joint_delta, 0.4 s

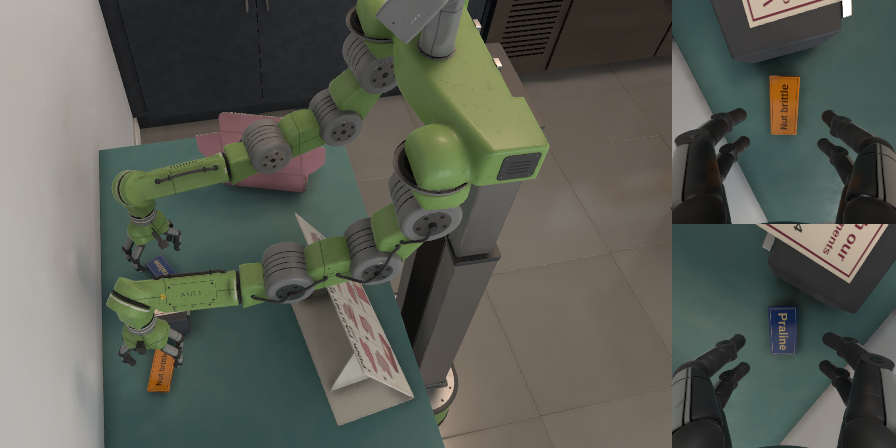R joints -10 30 34 27 36 -111 15, 634 -97 90, 0 0 -100, 86 51 0, 86, tips 19 -51 147, 18 51 147, -18 51 147, -18 -51 146. L joints -1 30 34 28 36 -112 25, 640 184 89, 0 0 -100, -98 22 0, 84, tips 19 50 147, 18 -50 147, -18 -49 147, -18 50 147. Torso joints 751. Base. Camera 412 857 1428, -15 -58 -80, -98 19 4

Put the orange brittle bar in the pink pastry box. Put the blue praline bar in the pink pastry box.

R498518456493478545480490t500506500i500495500m500495500r500505500 L500516458494477546478490t499493500i500504500m500504500r500495500 B500500500
